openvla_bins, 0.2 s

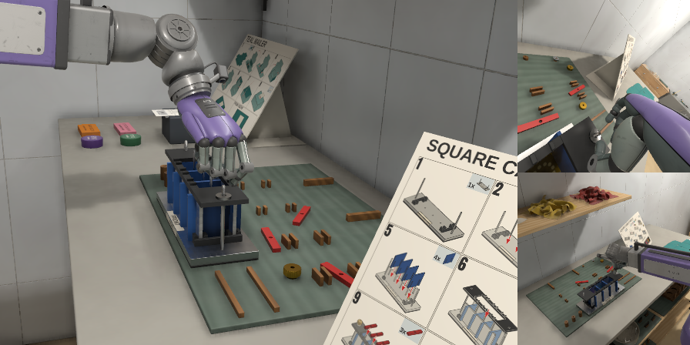R -55 18 868, -4 95 32, 67 26 -70, 17, tips 17 23 104, 17 73 105, 6 36 86, -9 32 78, -18 33 70. Base. Camera 1229, 4 -95 -32

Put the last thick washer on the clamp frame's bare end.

128 124 126 128 128 128 47 128 128 128 128 128 128 128 128 128 128 128 128 128 128 128 128 128 128
